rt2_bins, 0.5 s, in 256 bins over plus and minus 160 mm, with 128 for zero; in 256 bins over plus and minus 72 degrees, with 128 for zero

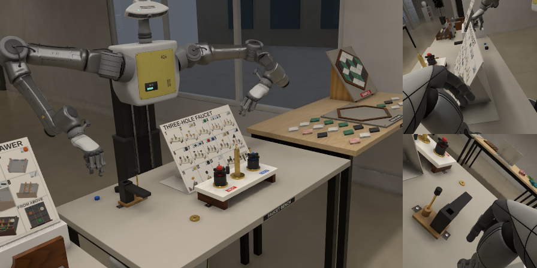R 345 -482 141, 0 0 -100, 98 20 0, 18, tips 15 26 134, 17 75 136, 7 47 80, -11 43 71. L 405 304 221, -41 -12 -91, -28 96 0, 54, tips 13 -16 134, 25 -86 135, 7 -86 135, -11 -44 71. Base. Camera 1692 -1121 717, -72 63 -30, 67 74 -6

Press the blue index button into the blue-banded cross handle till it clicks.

0 93 133 86 128 128 128 210 128 128 128 128 128 128 128 128 128 128 128 128 128 128 128 128 128 128 123 128 128 128 128 128 128 128 128 128 128 128 128 128 128 128
